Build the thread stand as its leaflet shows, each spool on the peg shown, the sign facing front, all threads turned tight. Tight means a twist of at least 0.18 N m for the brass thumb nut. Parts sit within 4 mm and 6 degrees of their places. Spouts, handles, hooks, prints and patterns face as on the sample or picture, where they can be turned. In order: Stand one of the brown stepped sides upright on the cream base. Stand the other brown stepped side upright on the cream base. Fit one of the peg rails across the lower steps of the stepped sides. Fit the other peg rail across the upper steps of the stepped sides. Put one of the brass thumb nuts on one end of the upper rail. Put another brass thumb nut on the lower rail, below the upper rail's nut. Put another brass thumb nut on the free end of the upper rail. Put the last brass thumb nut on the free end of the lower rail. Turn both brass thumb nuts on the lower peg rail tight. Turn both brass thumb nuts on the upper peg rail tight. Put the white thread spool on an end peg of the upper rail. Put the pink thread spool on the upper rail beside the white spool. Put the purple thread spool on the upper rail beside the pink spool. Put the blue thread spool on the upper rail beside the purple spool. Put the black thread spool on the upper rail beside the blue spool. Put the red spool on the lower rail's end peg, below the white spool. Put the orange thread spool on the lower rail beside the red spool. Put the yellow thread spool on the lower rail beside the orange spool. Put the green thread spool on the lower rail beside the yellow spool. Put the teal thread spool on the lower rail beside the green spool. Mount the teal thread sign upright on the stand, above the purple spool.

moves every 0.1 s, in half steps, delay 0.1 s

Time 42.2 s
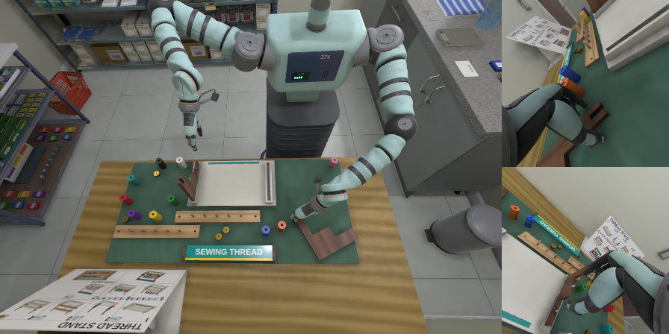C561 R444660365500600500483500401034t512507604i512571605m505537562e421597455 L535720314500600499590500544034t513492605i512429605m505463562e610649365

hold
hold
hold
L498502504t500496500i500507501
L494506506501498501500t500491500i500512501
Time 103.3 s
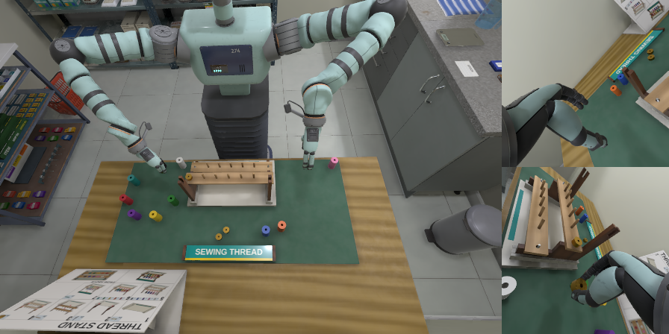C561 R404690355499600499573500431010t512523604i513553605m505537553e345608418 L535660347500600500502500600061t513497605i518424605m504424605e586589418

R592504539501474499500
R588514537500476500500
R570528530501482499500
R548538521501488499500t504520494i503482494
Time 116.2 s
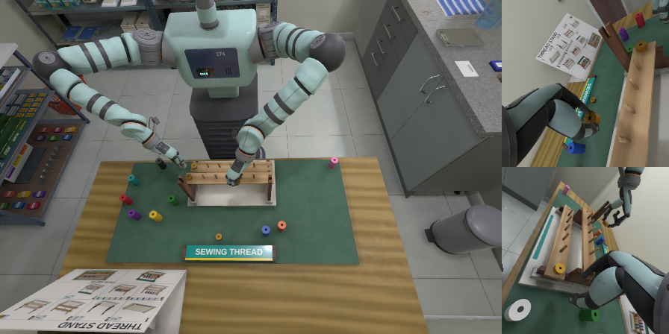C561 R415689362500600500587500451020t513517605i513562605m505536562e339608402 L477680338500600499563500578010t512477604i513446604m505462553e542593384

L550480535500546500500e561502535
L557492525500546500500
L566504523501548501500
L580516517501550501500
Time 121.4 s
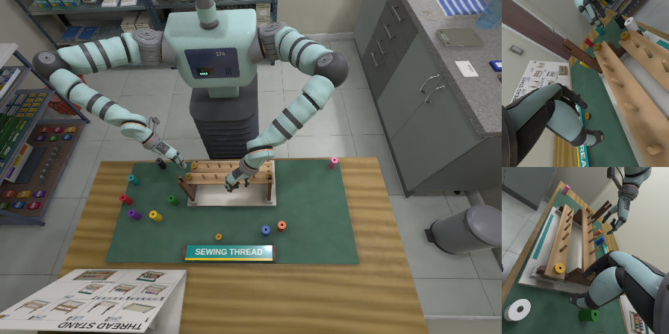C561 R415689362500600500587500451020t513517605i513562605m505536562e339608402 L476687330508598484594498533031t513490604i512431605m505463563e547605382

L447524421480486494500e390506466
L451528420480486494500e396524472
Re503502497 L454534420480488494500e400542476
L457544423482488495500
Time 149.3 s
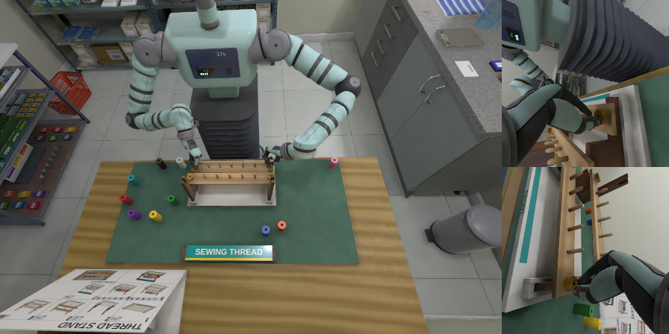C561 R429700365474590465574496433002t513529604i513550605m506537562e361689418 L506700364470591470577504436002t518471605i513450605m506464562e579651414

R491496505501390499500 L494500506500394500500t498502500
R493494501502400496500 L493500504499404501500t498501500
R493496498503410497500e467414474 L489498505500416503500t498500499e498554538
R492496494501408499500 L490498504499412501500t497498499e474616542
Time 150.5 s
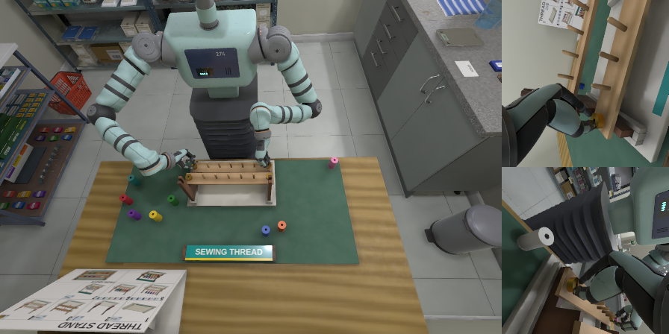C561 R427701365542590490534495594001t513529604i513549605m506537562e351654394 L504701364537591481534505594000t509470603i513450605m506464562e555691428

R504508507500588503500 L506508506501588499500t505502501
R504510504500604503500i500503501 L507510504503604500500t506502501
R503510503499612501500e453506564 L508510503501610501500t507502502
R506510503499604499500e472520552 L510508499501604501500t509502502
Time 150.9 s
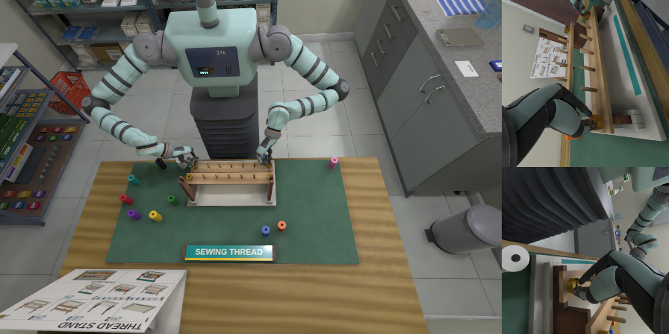C561 R428701365523591466586497551001t513529604i513549605m506537562e341655405 L504702366519591462585504552000t508470603i513450605m506464562e577669429

R507510502500590497500i500502501e499562548 L510508493501592501500
R506510500500586497500e523590544 L510508488501584501500t510502501
R504510496501590499500i500502501e546600536 L512510486501584501500t511502501
R504508493501596499500e573608527 L507510487503592503500
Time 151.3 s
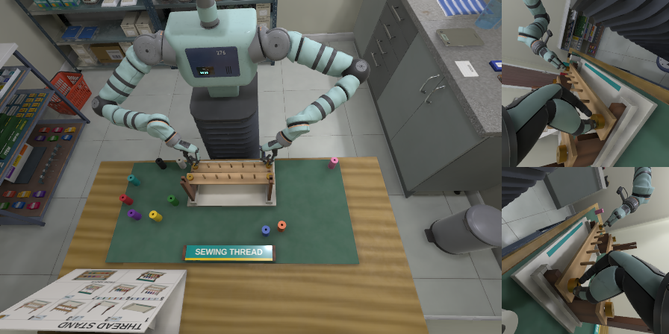C561 R428701366497590457599496484002t513529604i513550605m506537562e340666415 L506701366492591458599503486000t511469604i513450605m506464562e585643424

R504508490500602500500e601612522 L503510489503600503500
R506508489499606499500e634614524 L500510489501604504500t508505501
R503506492499596499500 L499508490503592503500
R502502493500576500500 L499504490503574500500
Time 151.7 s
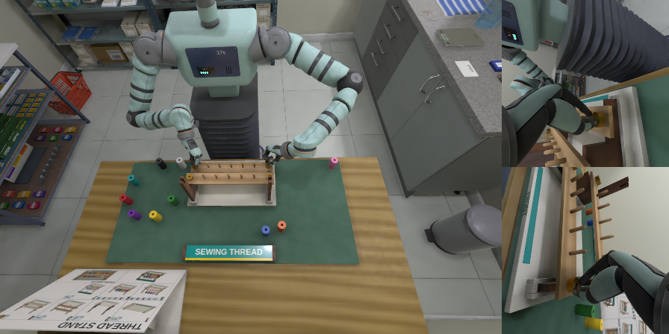C561 R429701365469590470560494421001t513529604i513548605m506537562e361690420 L506701365465590475564504424000t514468604i513450605m506464562e579647413

R500496497501534501500 L497500494501534501500t506507502
R496492501500484500500i499505501 L494494500501486501500t504508502
R494490503500442500500 L494494506501446499500t502509502
R493492507500414500500i499500500 L496496507500416500500t499509502
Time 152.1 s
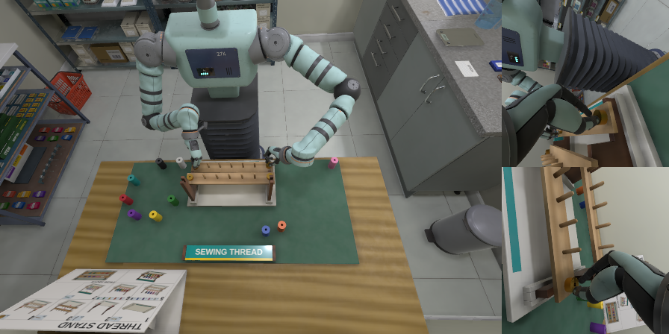C561 R429701365466590474553495415002t513529604i513551606m506537562e374697423 L506701364463591480557505418000t519470604i513450605m506464562e576648407

R493496510501400499500i500498499 L496498507500402500500t498506501
R493496510503396497500 L494498506499398499500t496499500
R491496505503402497500 L494498506499404499500t495496499
R492496500502412496500 L491496505499416501500t496495499e512492527
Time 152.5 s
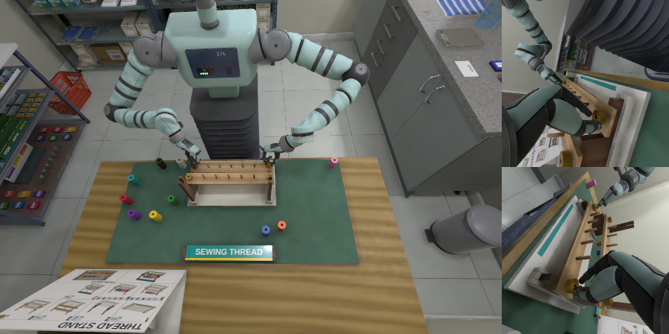C561 R428701366491590458596497473001t513529604i513549605m506537562e346676417 L506701365488591461597503477006t516475605i513450605m506464562e584643420

R492496497500420497500 L489496505498426504500e498560535
R493496496501416499500e492446466 L490500501499418501500e482612539
R494496497503402500500e517472454 L497500497499400499500e456636523
R496494496503392497500 L497496494497392500500
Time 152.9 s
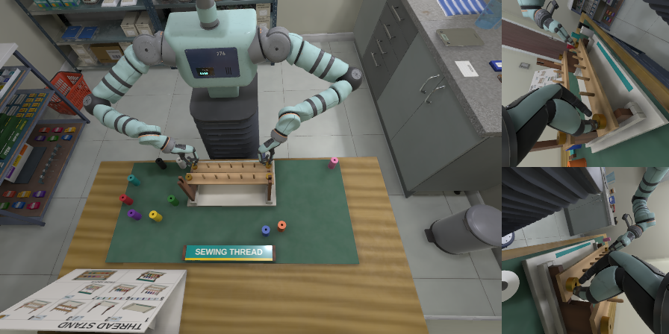C561 R427701365518591462593498538001t513529604i513549605m506537562e338659411 L504701365513591461592504538002t513472605i513450605m506464562e584653428

R497494497503390497500 L497496494497390500500
R499494496503404497500 L496496496499404499500
R499498496501424499500 L497498497499426496500
R500498500500450500500 L499500501499452496500
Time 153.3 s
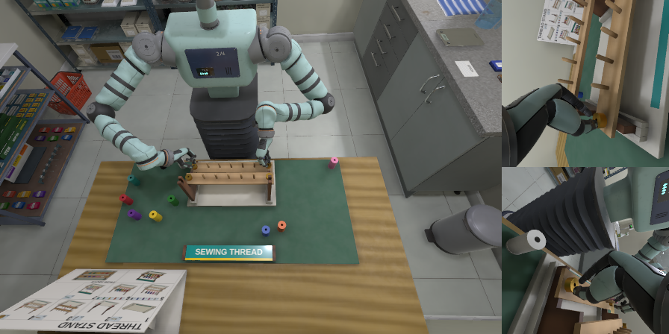C561 R427700365540591487541495591001t513529604i513549605m506537562e348656398 L505701364535591479541505591002t513471605i513450605m506464562e565681426

R501498504500478500500 L498498504500478497500
hold
hold
hold
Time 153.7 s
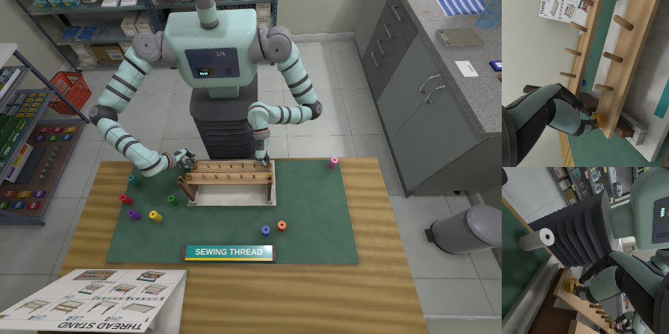C561 R427701365542590493526495596001t513529604i513549605m506537562e353655393 L505701364539591485526505596002t513471605i513450605m506464562e554690425

hold
hold
R501498501 L501500501
R503498503
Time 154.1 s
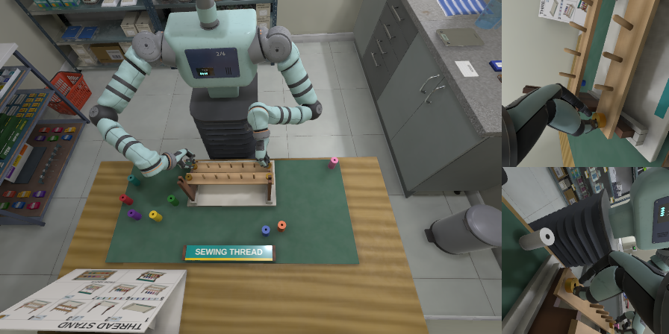C561 R427701365542591493526495596001t513529604i513549605m506537562e353655393 L505701364539591485526505596002t513471605i513450605m506464562e554690425

hold
hold
hold
R501500501 L503500503
R504504502499504501500 L504504504500504500500
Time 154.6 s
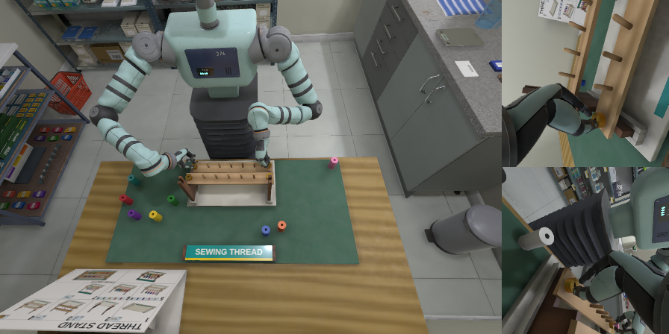C561 R428701365542591493526495596001t513529604i513549605m506537562e353655393 L505701364539591485526505596001t512471605i513450605m506464562e554690425

R506506503499522501500 L504506504500522500500
R503506506500544500500 L504510504500546500500t502501500
R503506506500572500500i500501501 L506510506500576500500
R504506504500594500500 L508510506501600501500t505501500
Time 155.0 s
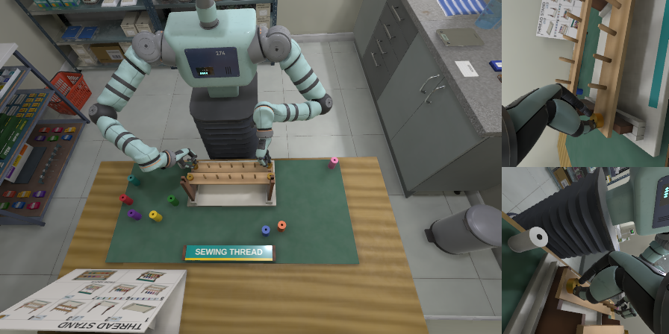C561 R428702365539591483549496587001t513529604i513548604m506537562e350657396 L505702365535590475550505587001t509470604i513450605m506464562e564683426

R504508504500604500500 L510510504501612501500t506501501
R504508504499606501500 L508508503501614501500t507501501
R504508502500592500500 L509506497501598504500t508502502e533362471
R503508500500574497500i499503501 L512506492501576504500t510501502i500501501e509398463
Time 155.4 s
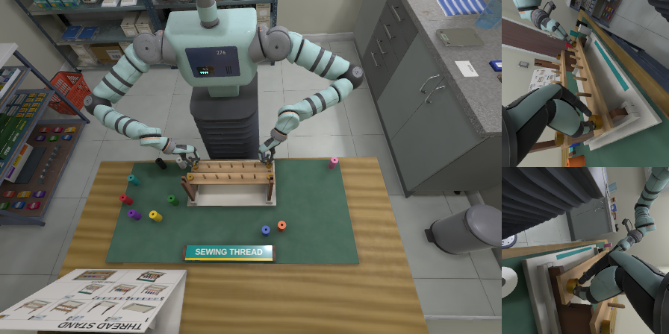C561 R429702366515590460596497528001t513529604i513548605m506537562e339658410 L505702367507590458597503522002t508471604i513450605m506464562e584651426

R504508499501568499500 L510506488501568501500t511501501e496456470
R506508497501578499500e539584529 L509508489503582500500e488526479
R507508496500596500500e571610529 L506510492503602503500t509502501
R506508494500608500500t501499501e604620522 L503508492503612506500t508503501i500500499
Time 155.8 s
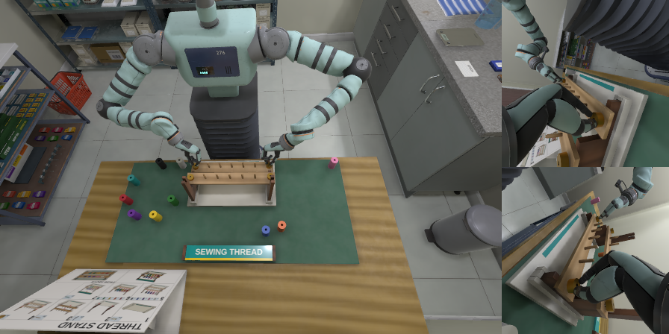C561 R429702366491590458596495471000t512530604i513549605m506537562e342670416 L507702366483591462593502463000t512470604i513451606m506464562e585639421

R506506492500606500500t501498501i500503501e631614524 L500508489503612506500
R503504492500590500500e635592526 L499508490503596503500
R500500494500570500500e617564527 L497504491503574500500i500499500
R499494499500528500500 L496500496501530499500
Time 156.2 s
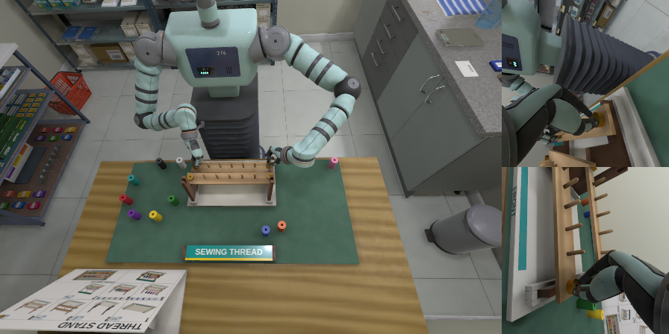C561 R430701365466590474552495415001t513528605i513548605m506537562e368693421 L507701365459590486542505409000t515469604i513451605m506464562e575646406

R496490501500480500500i499505501 L493494501500480500500t505504501
R493490504500440500500i500501500 L496494507500436500500t503506501
R494494508501412501500t500501499i500498499 L496496510501408499500t500506501
R493496510501398501500 L494496508500392500500t496501500
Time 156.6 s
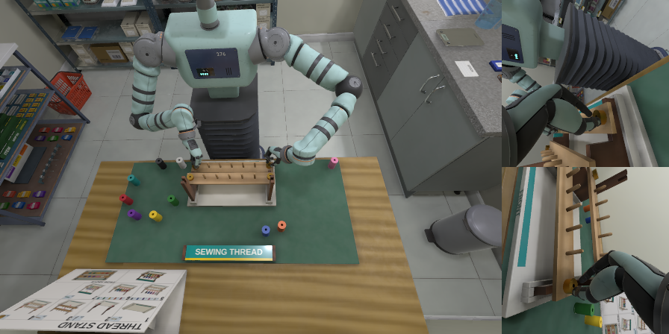C561 R430701365473590467570496429004t513528605i513552606m506537562e364691419 L507701364465591477563505422003t519472605i513451605m506464562e577646408

R491498508501392499500 L493498507499386499500t494498500
R490496504503404497500 L494498506499398499500
R490496498502422496500e457418481 L493496504497418503500
R493498496501430499500e479442478 L490496504498430504500e505524526
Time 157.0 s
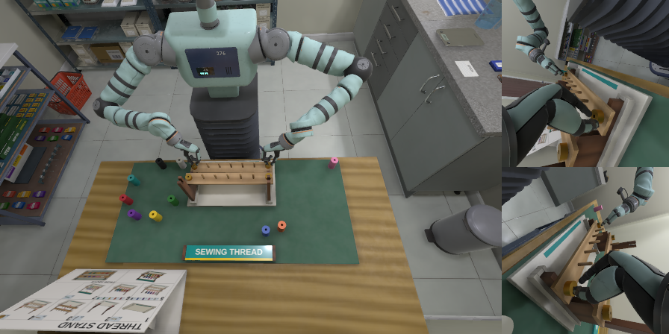C561 R429700366501590457600497495002t513529604i513550605m506537562e341667415 L507701365493591459599503490002t514472605i513451605m506464562e585639421

R494498497500426500500e495456469 L489498505500426503500e494590537
R494496497501412499500 L493498501500406500500e474632531
R494496497503400500500 L497496497497390500500
R497494497501396499500 L496494493496388498500
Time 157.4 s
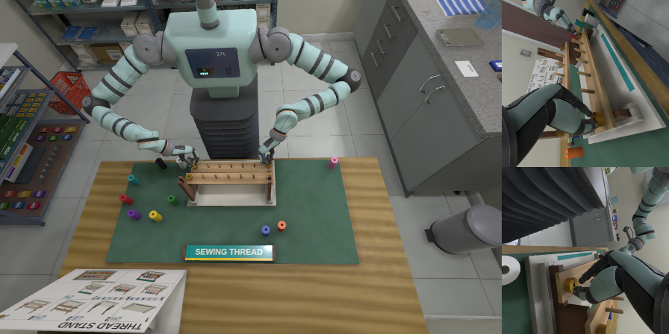C561 R428700365525591466584496554002t513529604i513550605m506537562e339657408 L505701365518591463586504551002t513471605i513451605m506464562e583655427

R497498497501402499500 L496496493496396498500
R497506497501420499500 L496504496499416499500
R499510499501454501500 L496508501500452497500
R501508504500502503500 L498508507500502497500
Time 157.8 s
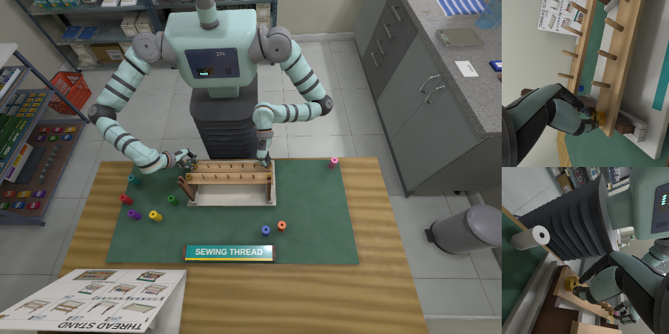C561 R428701365542590490534495594002t513529604i513550605m506537562e350656395 L505702364537591482534505594002t512471605i513451605m506464562e563682424

R501504507499546501500 L503508509500548497500
R503504509499578501500t500500501 L505506509501584499500
R504504507499596501500t501500501 L505508509501604499500t502501500
R504504504500602500500 L507508507503608500500t503501500
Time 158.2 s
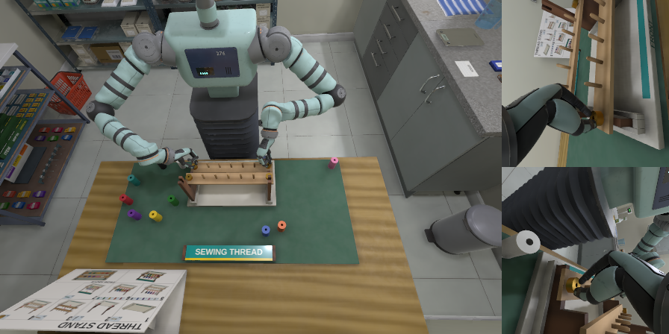C561 R428702365533591474568496573001t511529604i513548605m506537562e346657401 L505702365528590467569505572001t511470604i513449605m506464562e574671425

R504504504500598500500t503500501 L507506504503606500500i500502500
R504504504500584497500t504500500i500502501e485522539 L510506502501590501500t504503501
R507504504500572497500 L511504497501572501500t505502501i500503500
R506504503499566499500i500503501 L510504496501566501500t505502501
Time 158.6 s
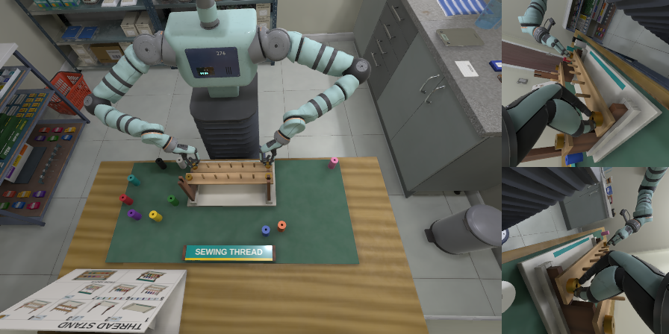C561 R429702365509591459599496514001t510529605i513548605m506537562e338659411 L506702366499590457600504507001t511470604i513450606m506464562e586642424

R507504504500578500500t505501500 L511506495501580499500t505502501e488518476
R508504500500598500500t506500500e570610527 L510506496500602500500t504502500
R509502497499608499500 L507506496501612504500
R509502495497608497500t507499500 L504506493503612503500
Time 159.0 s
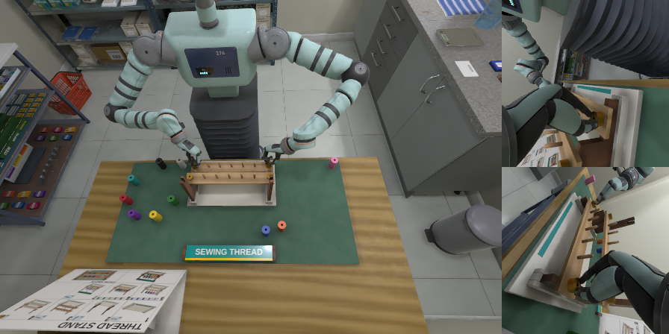C561 R429702365482590461588496452001t510530604i513550605m506537562e346676416 L506702365473591467583504444002t513472604i513451606m506464562e583641418

R507500496499594499500 L503502492501596501500i500501499
R503496497499572499500t507500501i499502501 L502498493500574500500
R501492501497528500500t507501501 L499494499500530500500t502501501
R500488506499482501500 L497488503500480500500
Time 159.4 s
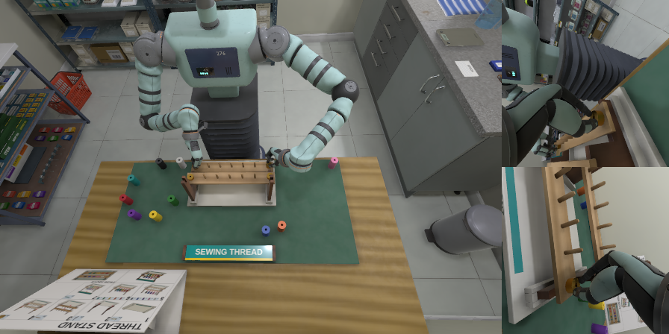C561 R429702365464590477546496411004t512528605i513551606m506537562e373696421 L507702365459590490535505406002t515471604i513450605m506464562e573646403

R497488506500442500500i500499500 L497488506500438500500
R494492506500414497500t502502499i500498499 L494492508500408500500t499500500i500501500e551478570
R491498508501398499500t499502499 L494496508499392499500t498499500i500499501
R490498507501392499500t497502499 L494498506499388499500
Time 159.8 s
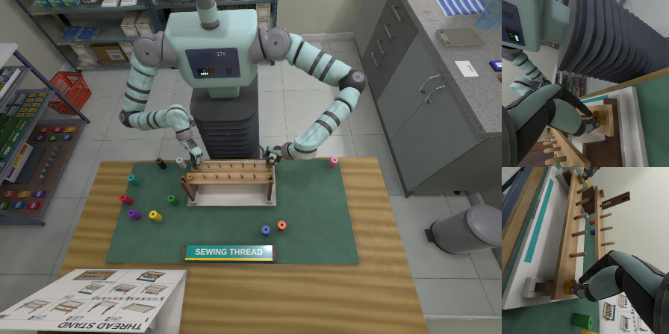C561 R430701365479590463583496444002t517528605i513550606m506537562e356685417 L507701365471591471578504437002t515472605i513452605m506464562e580643412

R490496501500404497500t496501500e424396487 L494496503499400501500t498499500i500499500
R492496497500424497500e459422484 L494496503499420501500
R494496497501436499500e479440478 L491496503500434503500e507520521
R494496497501432499500 L490498504500432503500e499582534
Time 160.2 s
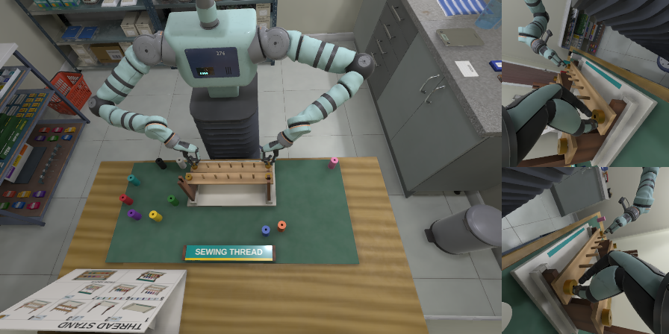C561 R429701366506590458600497508001t514529605i513549605m506537562e339663414 L506701365497591459600504501001t513471605i513451605m506464562e586635421

R494498497501416499500 L494498503499412499500e482626534
R494496497501402499500t499499500 L497496497497394497500
R496494496501396499500 L497494491496388498500
R496498496501400499500 L495496491496394498500
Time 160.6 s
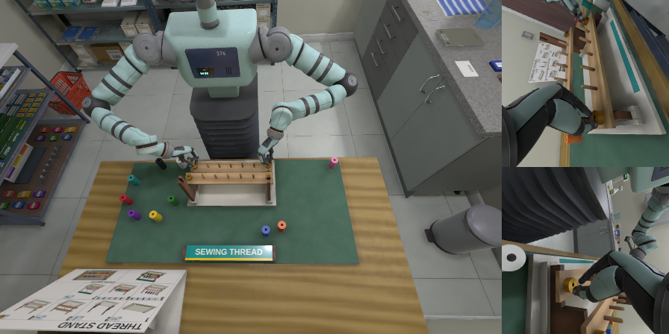C561 R428700365531591471574496567001t513529605i513549605m506537562e341656406 L506701365524591466576504565001t513471605i513451605m506464562e581659426

R499504496503418500500 L496502496499412499500
R500510497501446501500 L497508500499442499500
R500508503499492501500 L498508504497492497500
R500506508499538501500 L501506507500540497500
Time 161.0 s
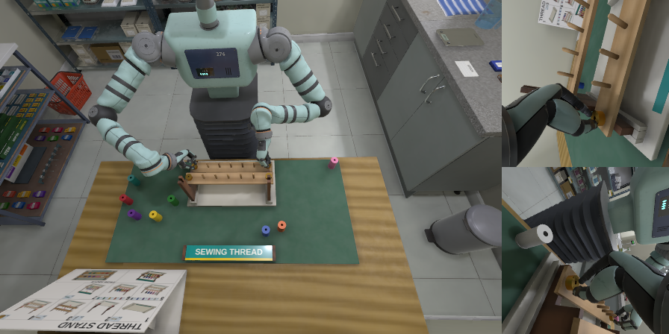C561 R428702364542590491532495595002t513529605i513549605m506537562e352655394 L505702364537591482532506595001t511471605i513451605m506464562e562683423

R501508510500574503500 L504506507500576497500t502500500
R503508509500594503500 L504508507501600499500
R503508506499602501500i500503501 L506508506503610500500i500501500
R503508503500600500500 L507506504503608500500t503502501
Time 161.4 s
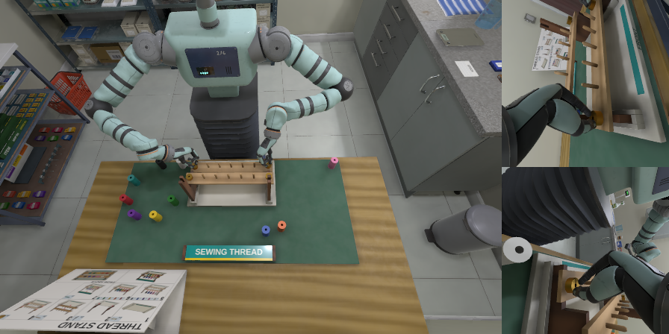C561 R429702365528591469579496562001t512529605i514547604m506537562e343657403 L505702365522590463580505560001t510470604i513449605m506464562e579663425

R503508503500584497500i499504501e481518541 L510506502501590501500t504502501
R504508504500568497500i499505502e499536531 L510504499501570501500t505502501i500502500
R506508503500562500500 L510504496501562499500t506501500
R506508503500566500500t501500500 L509506495501566499500t506501500e491494476
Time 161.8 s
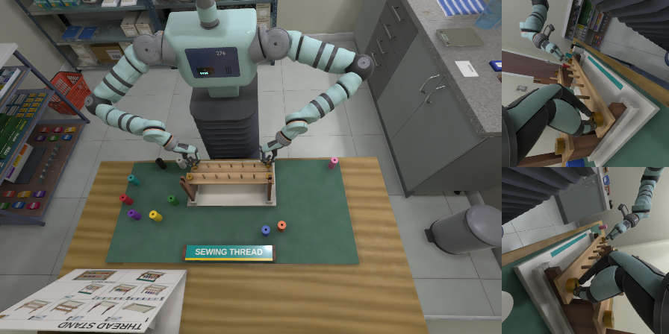C561 R429702365507590458600496507001t512529605i513548605m506537562e338660412 L506702366496590458600505500002t511471605i513450605m506464562e586637422

R506508500500582500500i499505501 L509506495501586499500e485540476
R506508497500600500500 L507506496501604501500e471552455
R507508493500606500500 L504506493501610504500e456542431
R507504493499602499500 L504504490501606501500t504498500
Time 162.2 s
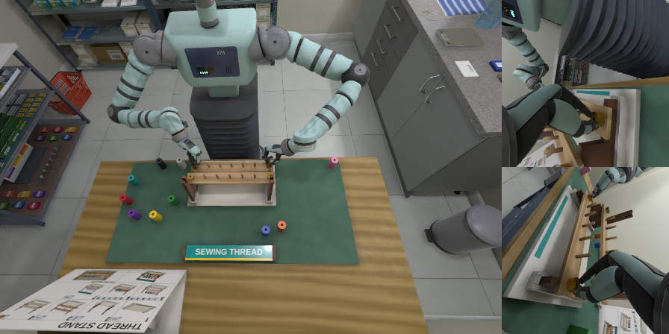C561 R429702366479590462583496445001t512530604i513549605m506537562e348678416 L506702366471591470578504437003t513473605i513452605m506464562e582640415

R503498494499584499500t501500500i499505501 L502496490500588500500i500499500
R502492496500562497500 L499490493500564500500t503498500
R499490499499534499500 L497490497500534500500
Ri500499500
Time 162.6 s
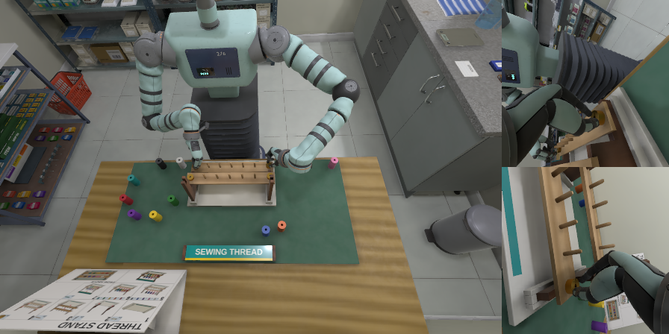C561 R430701365463591478542496409005t512527605i513553606m506537562e375696422 L507701364458590491531505405001t516471604i513450606m506464562e572644401

Rt501502499i500497499 Lt498500500
Lt497501500
Rt499500500
Rt499500500i500499500
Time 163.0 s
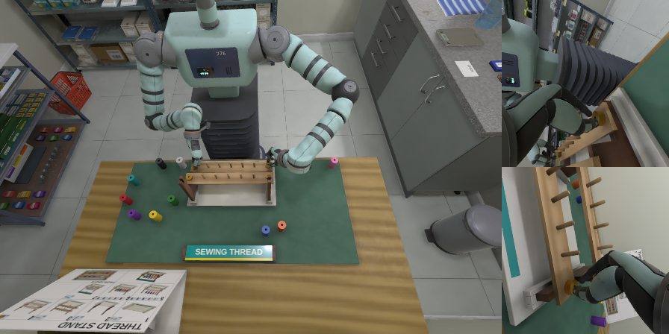C561 R430701365463590478540495409002t513529604i513550605m506537562e378697422 L507701365458590492529505404001t514471604i513450605m506464562e572644400

Lt499500500
L497496503
hold
hold
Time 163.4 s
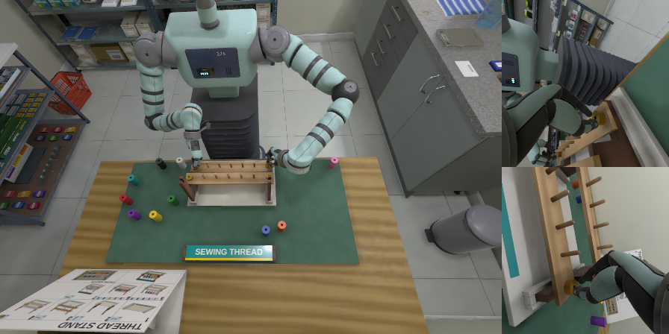C561 R430701365463590478540495409001t513529604i513550605m506537562e377697422 L507701365458590492529505404002t513471604i513450605m506464562e572644400

hold
R497498503500496500500 L499498501500496500500
R496496501500478500500 L497496503500478500500
R494494503500456500500 L494494506500454500500
